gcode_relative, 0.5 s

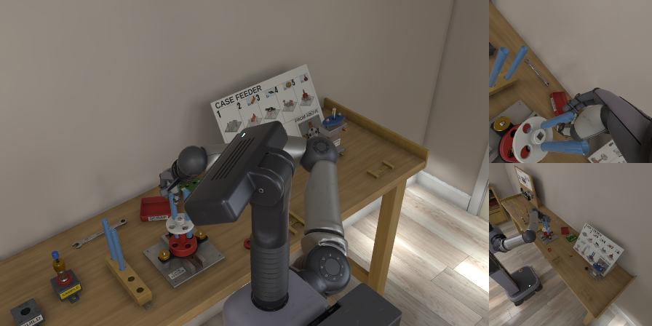R 529 -78 207, 4 1 -100, 100 0 4, 21, tips 13 23 105, 20 57 106, 5 56 105, -8 34 54. Base. Camera -403 395 1079, 63 -49 -60, -63 -78 -3

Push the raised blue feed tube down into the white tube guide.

G91 G1 X-3.0 Y-2.6 Z45.8 A-0.1 B0.2 C-3.3 S20.6
M100 (index) 0.0 -1.1 0.0
M100 (ring) 0.0 -0.5 1.2
